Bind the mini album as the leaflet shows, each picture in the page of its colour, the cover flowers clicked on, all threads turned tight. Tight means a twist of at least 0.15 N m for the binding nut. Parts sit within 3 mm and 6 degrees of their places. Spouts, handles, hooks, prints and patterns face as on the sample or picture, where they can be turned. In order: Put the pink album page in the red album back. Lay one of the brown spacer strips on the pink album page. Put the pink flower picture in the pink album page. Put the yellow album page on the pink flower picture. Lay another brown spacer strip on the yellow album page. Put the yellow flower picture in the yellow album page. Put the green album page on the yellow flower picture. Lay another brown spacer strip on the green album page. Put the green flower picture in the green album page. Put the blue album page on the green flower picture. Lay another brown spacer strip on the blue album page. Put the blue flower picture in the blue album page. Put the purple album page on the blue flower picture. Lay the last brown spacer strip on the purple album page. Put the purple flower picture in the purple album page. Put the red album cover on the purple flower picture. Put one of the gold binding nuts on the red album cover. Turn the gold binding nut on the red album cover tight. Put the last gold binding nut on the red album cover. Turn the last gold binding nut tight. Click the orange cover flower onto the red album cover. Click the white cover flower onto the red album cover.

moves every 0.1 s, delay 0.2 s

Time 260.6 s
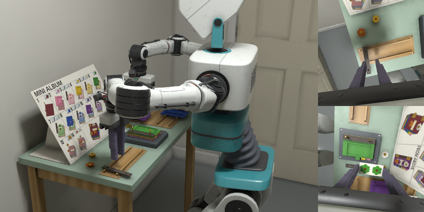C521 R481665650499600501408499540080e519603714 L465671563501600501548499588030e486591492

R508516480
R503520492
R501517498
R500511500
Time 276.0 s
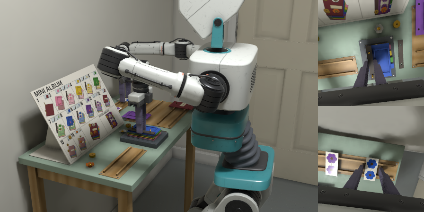C521 R456682741500600500539500592053e529610723 L483673625500600500539500592025e466581556

hold
R500499500 L500499500
R500494500 L500494499
R500486500 L498489498500499500500
R501473498 L491484494500495500500
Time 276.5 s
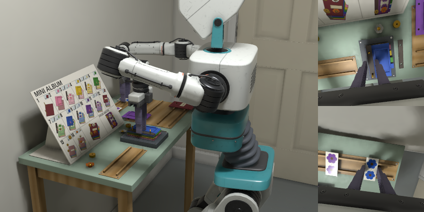C521 R456682741500600500539500592040e529610723 L483673625500600500539500592026e466581556

R502464492 L484483488500490500515
R507468477 L477489482500485500500
R511477461e516489511 L473497480500483500500e501499486
R513488452e516494510 L472501479500482500500
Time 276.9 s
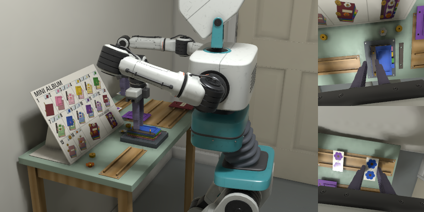C521 R457671739499600500539500592040e530606724 L479666622500600500532500595026e466578551

R515497449e512499507 L472501478500482500500
R515501447e507499504 L472502478500482500500
R514501446 L472502479500482500500
R514500447 L472501479500482500500
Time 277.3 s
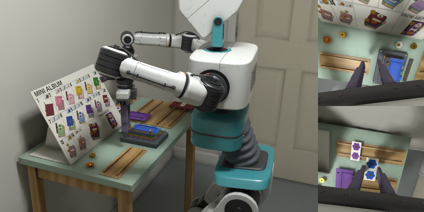C521 R462665720499600501539499592040e537603728 L467666613500600500505500600041e466578540

R515501447 L472501479499482500500
R515502447 L472501479499482501500
R514501447 L472501479500482501500
R514500446 L472501479500482500500
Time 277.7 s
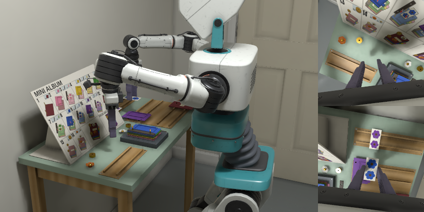C521 R469665697499600501539500592040e537603728 L455667603501600500477500597041e467580532

R514500447e482497488 L473503479500483500500e502502489
R514500448 L475508481500485501500e501503492
R514500448 L480513485500487501500e500505495
R514501448 L488515491500492500500
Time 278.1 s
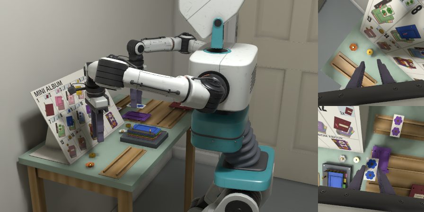C521 R476665673500600501539499592040e531603724 L443667594501600500451500587041e468582525

R514500448 L496513497
R514500449 L499507500
R513501453
R509508465
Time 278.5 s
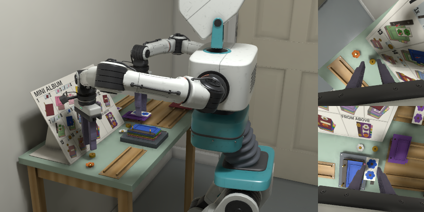C521 R483665650500600501539499592040e520602715 L437673589501600500440500580041e468584524

R505515479
R502516491
R501514498
R500508500
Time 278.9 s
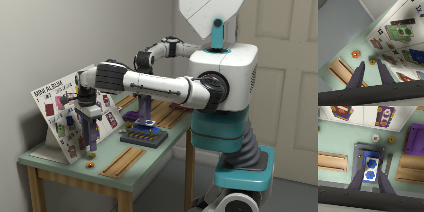C521 R487668635500600500539500592040e512604705 L437674589500600500441500580041e468584524

R500502500
hold
hold
R500503501
R499505501500500500510e500497500
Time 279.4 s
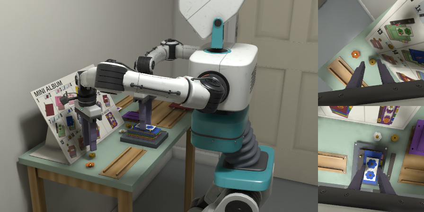C521 R487672634500600500539500592040e512606705 L437674589500600500441500580041e468584524

R499503501500500500508e500496500
hold
hold
hold
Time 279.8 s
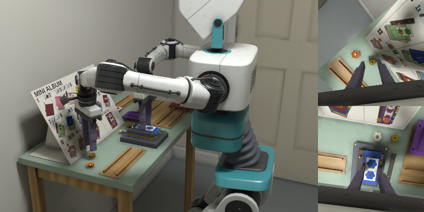C521 R487673634500600500539500592040e512606705 L437674589500600500441500580041e468585524

hold
R500499500
R500494500
R499488503
R497483515
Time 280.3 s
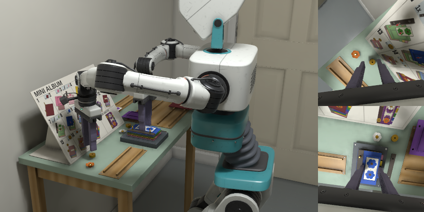C521 R487673634500600500539500592048e512606705 L437674589500600500441500580041e468585524

R494483530500500500540
R491491543500500500540
R488500551500500500540
R487504554501500500539
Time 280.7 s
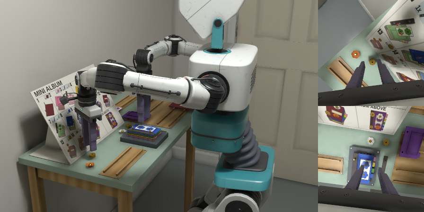C521 R485666643500600500539500592048e516603710 L437674589500600500441500580041e468585524

R488505554
R488505554
R488505553
R489509547e518501512
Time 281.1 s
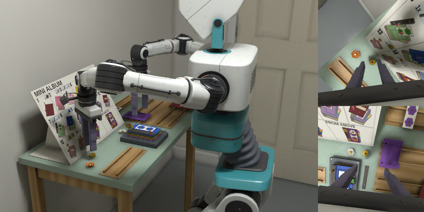C521 R479668667500600500539500592090e528604722 L437674589500600500441500580041e468585524

R491514538
R495515522
R498514509
R499509502
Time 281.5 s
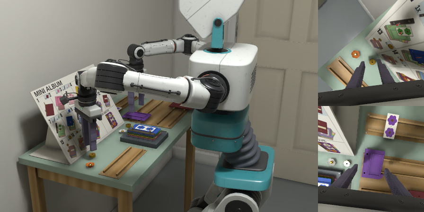C521 R474673686500600500539500592090e536606728 L437674589500600500441500580041e468584524

R500503500500500500500
R500500499
hold
hold
hold
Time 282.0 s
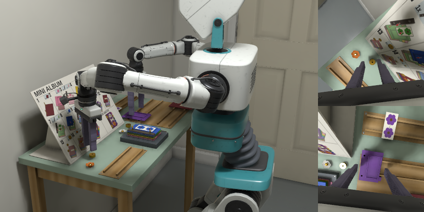C521 R474676687500600500539500592090e537607728 L437674589500600500441500580041e468584524

R500507499
R500515499
R500516500
R500513500
R500507500
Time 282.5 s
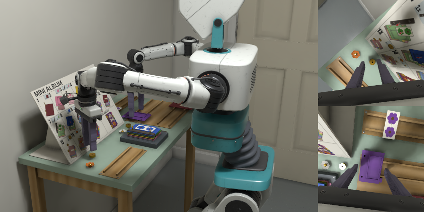C521 R474679687500600500539500592090e537609728 L437674589500600500441500580041e468584524

hold
R500500500
R500500500500500500485
hold
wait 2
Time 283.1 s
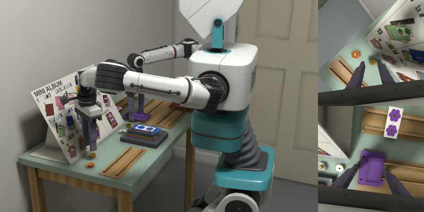C521 R474682687500600500539500592090e537610728 L437674589500600500441500580041e468584524

hold
hold
R500497500
R500491500500500500496
R500481499
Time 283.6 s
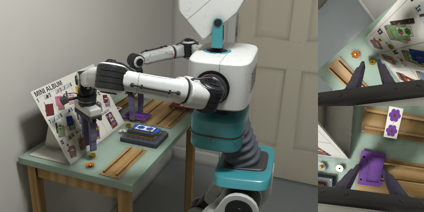C521 R474682687500600500539500592078e537610728 L437674589500600500441500580041e468584524

R501469497
R503465486e494483498
R506470470e487484492
R508481458e483489489
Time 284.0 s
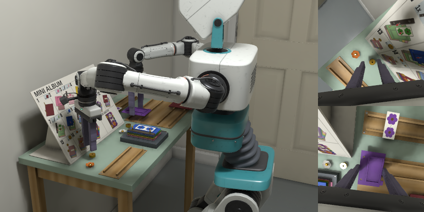C521 R474674686500600500539500592078e537607728 L437674589500600500441500580041e468584524

R510492451
R511499448
R510500448
R510501448
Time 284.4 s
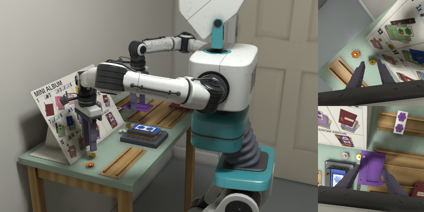C521 R478665669500600501539499592078e530602723 L437674589500600500441500580041e468585524

R510501448
R510501451
R509501456
R507503467
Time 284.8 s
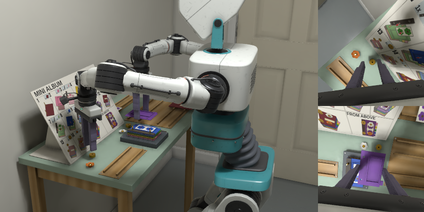C521 R483665646500600501539499592078e518602712 L437674589500600500441500580041e468585524

R503508482
R501508494e498500497
R500504499e500497500
Re501499502
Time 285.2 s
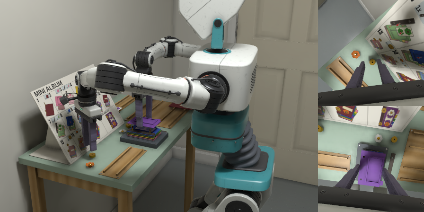C521 R486667632500600501539499592078e511603702 L437674589500600500441500580041e468585524

hold
hold
R500501500
R500503501
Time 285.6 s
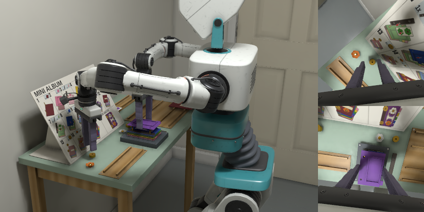C521 R486668631500600500539500592078e511603702 L437674589500600500441500580041e468584524

R500505501
R500505501
R500504500
R500502500
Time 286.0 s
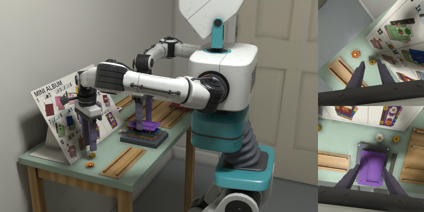C521 R486670632500600500539500592078e511603703 L437674589500600500441500580041e468584524

hold
hold
R500503500
R500506500
R500508500
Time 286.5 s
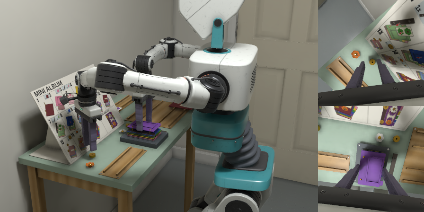C521 R486670632500600500539500592078e511604703 L437674589500600500441500580041e468584524

R500507500500500500510
R500504500500500500509
hold
hold
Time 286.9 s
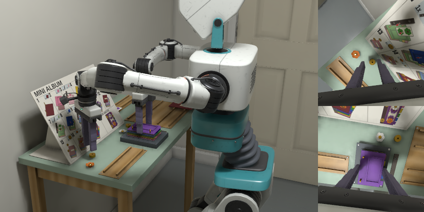C521 R486673632500600500539500592078e511606703 L437674589500600500441500580041e468584524

R500499500
R500493500
R501487502
R505482513
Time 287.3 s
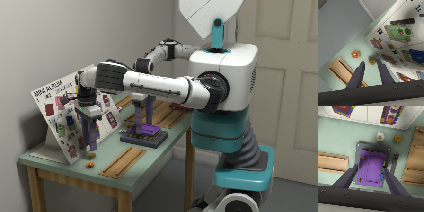C521 R486673632500600500539500592087e511606703 L437674589500600500441500580041e468584524

R511480527500501500460
R516489539500501500460
R518502545500501500465
R514519536
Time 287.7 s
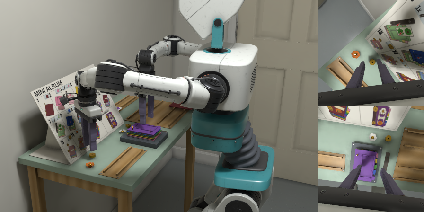C521 R489666640500600500539500592055e515602708 L437674589500600500441500580041e468584524

R509530521
R504528509
R501518503
R500509500
